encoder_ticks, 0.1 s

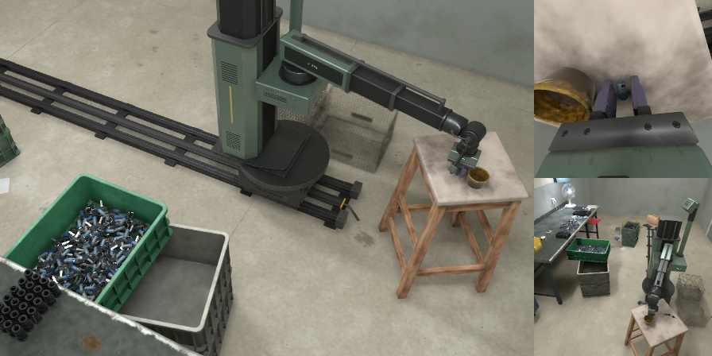R joints 13 161 161 0 -90 -101, 754 -163 642, 0 0 -100, -100 3 0, 25. Torso joints 355. Camera 703 -1642 2090, -28 59 -75, 90 44 1
2196,161,161,2047,1022,895,25,355

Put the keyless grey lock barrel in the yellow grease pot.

2196,161,161,2047,1022,895,0,356
